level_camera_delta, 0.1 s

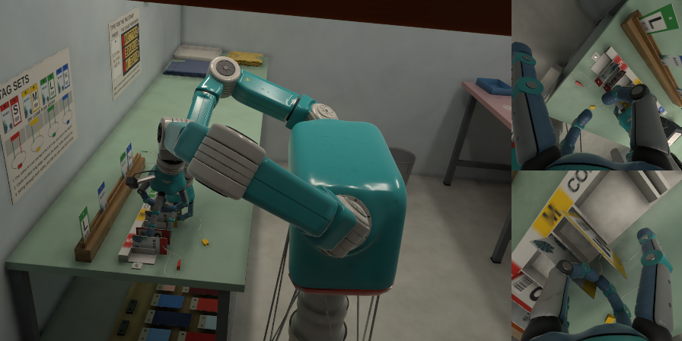R -171 760 1124, -17 98 6, 98 17 -4, 0, tips 0 -5 110, 75 0 122, 0 6 110, -76 0 122. L -172 602 933, -19 96 18, -98 -21 7, 24, tips 0 18 111, 97 0 108, 0 -19 112, -95 0 110. Base. Camera 788, 4 46 89, 100 -8 0

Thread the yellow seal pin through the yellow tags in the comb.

R500501501500500500501t500509492i500500500m500487489r501500500 L500500500500500500499t500500500i499500500m500500500r498500499 B500500500
